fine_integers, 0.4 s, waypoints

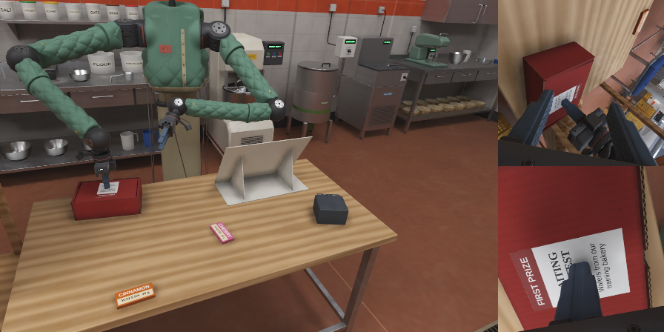R 798 -277 98, 0 0 -100, -100 -9 0, 0. L 658 -60 216, 73 -36 -58, 64 6 76, 58. Base. Camera 1998 68 841, -86 18 -48, 17 98 6
79755,-27673,9817,23145,-21207,43,0,65798,-5996,21603,16651,14807,4258,5793,0,0,0

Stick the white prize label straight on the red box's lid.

79338,-27631,9512,23133,-21200,23,0,65915,-5849,21567,16631,14822,4273,6093,-13,-1,0
